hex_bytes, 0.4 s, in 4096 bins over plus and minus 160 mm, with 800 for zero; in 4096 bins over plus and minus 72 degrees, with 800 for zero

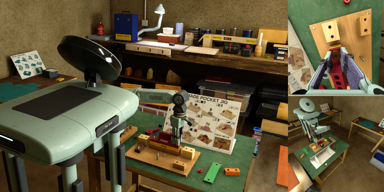R 197 749 1277, 0 100 0, -66 1 -75, 25. Base. Camera 1691, 1 36 93, 100 -2 0

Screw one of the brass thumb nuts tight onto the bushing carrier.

8048008027F8801802AAB800800800
